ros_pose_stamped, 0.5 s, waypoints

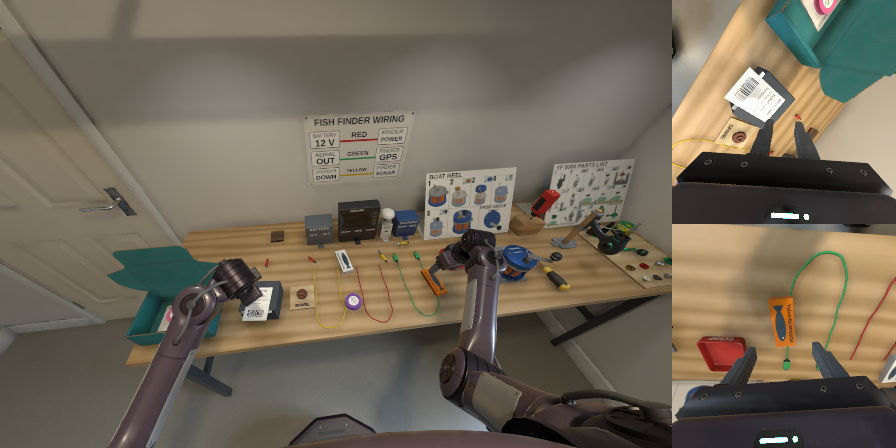R 548 -445 108, 24 3 -97, -14 99 0, 79. L 504 205 200, 46 19 -87, 70 52 49, 30. Base. Camera 137 -11 784, 71 -8 -70, -12 -99 0
right_pose: {position: {x: 0.5480, y: -0.4452, z: 0.1078}, orientation: {x: -0.070, y: 0.990, z: 0.009, w: 0.123}}
right_gripper: {position: 0.0795}
left_pose: {position: {x: 0.5045, y: 0.2049, z: 0.2003}, orientation: {x: 0.448, y: 0.856, z: 0.197, w: 0.166}}
left_gripper: {position: 0.0298}
base: {forward: 0.0000, left: 0.0000, turn_left: 0.000}

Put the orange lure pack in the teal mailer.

right_pose: {position: {x: 0.5521, y: -0.4461, z: 0.0202}, orientation: {x: -0.075, y: 0.990, z: 0.009, w: 0.122}}
left_pose: {position: {x: 0.5046, y: 0.2055, z: 0.2002}, orientation: {x: 0.448, y: 0.856, z: 0.197, w: 0.166}}
base: {forward: 0.0000, left: 0.0001, turn_left: 0.000}
